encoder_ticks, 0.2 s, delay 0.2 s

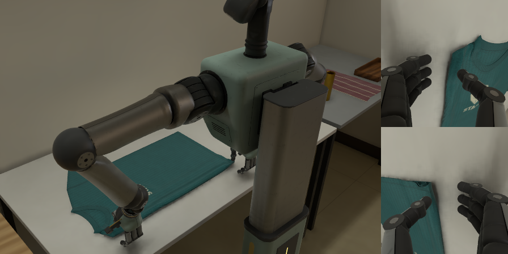R joints 38 63 -122 136 38 -67 -115, 260 -216 39, 40 2 -92, -92 -7 -40, 44, tips 0 -31 145, 23 30 147, 0 30 146, -23 30 147. L joints 39 94 -122 132 21 -36 -100, 224 392 43, 40 1 -92, 91 8 40, 43, tips 0 31 145, 23 -30 147, 0 -30 147, -23 -30 147. Torso joints 843. Base. Camera -692 890 1064, 65 -56 -51, -64 -76 2
2480,2769,665,3595,2475,1290,735,44,0,-31,145,23,30,147,0,30,146,-23,30,147,2490,3118,659,3550,2288,1633,908,43,0,31,145,23,-30,147,0,-30,147,-23,-30,147,843,0,0,2048

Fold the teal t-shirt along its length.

2479,2768,661,3596,2488,1292,725,44,0,-31,145,23,30,146,0,30,146,-23,30,147,2490,3119,659,3550,2288,1634,907,43,0,31,145,23,-30,147,0,-30,147,-23,-30,147,843,0,0,2048
